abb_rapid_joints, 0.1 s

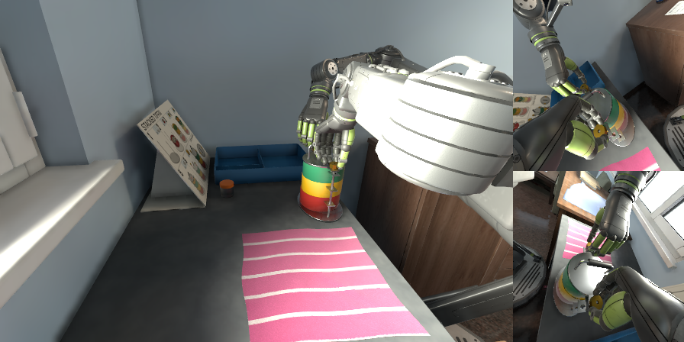R joints 129 60 -124 112 127 -56 -38, 410 -203 174, -2 -6 -100, 24 97 -6, 21, tips 15 29 124, 21 64 125, 4 66 125, -13 60 121, -27 63 109. L joints 101 23 -87 113 92 -60 19, 363 -60 174, -2 6 -100, -27 96 6, 19, tips 17 -31 124, 21 -64 125, 4 -67 125, -12 -60 122, -28 -62 110. Torso joints 284. Base. Camera 456 565 420, 17 -90 -41, -98 -18 -1
T_ROB_R: MoveAbsJ [128.7,60.4,-124.1,111.6,127.2,-56.3,-38.3], vmax, fine, tool0;
T_ROB_R: g_MoveTo 21.2;
T_ROB_R: Set_thumb [14.8,29.0,123.7];
T_ROB_R: Set_index [20.8,64.2,125.0];
T_ROB_R: Set_middle [3.8,66.0,125.1];
T_ROB_R: Set_ring [-12.5,60.5,121.1];
T_ROB_R: Set_little [-27.4,62.8,109.0];
T_ROB_L: MoveAbsJ [100.9,23.4,-87.5,113.1,92.0,-60.2,18.7], vmax, fine, tool0;
T_ROB_L: g_MoveTo 19.2;
T_ROB_L: Set_thumb [16.8,-31.0,123.5];
T_ROB_L: Set_index [21.1,-63.7,125.0];
T_ROB_L: Set_middle [3.9,-66.5,125.2];
T_ROB_L: Set_ring [-12.4,-59.6,121.7];
T_ROB_L: Set_little [-27.6,-61.6,109.5];
Set_torso [284.4];
Set_base [0.0,0.0,0.0];

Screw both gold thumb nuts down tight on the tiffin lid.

T_ROB_R: MoveAbsJ [137.1,61.3,-132.2,119.4,113.9,-47.5,-9.4], vmax, fine, tool0;
T_ROB_R: g_MoveTo 5.9;
T_ROB_R: Set_thumb [15.8,38.5,121.7];
T_ROB_R: Set_index [20.6,60.1,124.1];
T_ROB_R: Set_middle [4.3,62.8,124.2];
T_ROB_R: Set_ring [-12.5,60.4,121.2];
T_ROB_R: Set_little [-27.4,63.6,109.0];
T_ROB_L: MoveAbsJ [97.2,22.6,-84.8,106.0,105.6,-62.3,-11.5], vmax, fine, tool0;
T_ROB_L: g_MoveTo 4.1;
T_ROB_L: Set_thumb [16.0,-39.6,121.3];
T_ROB_L: Set_index [21.0,-57.3,123.1];
T_ROB_L: Set_middle [4.0,-62.1,123.9];
T_ROB_L: Set_ring [-12.5,-60.3,121.7];
T_ROB_L: Set_little [-27.5,-62.3,109.5];
Set_torso [285.9];
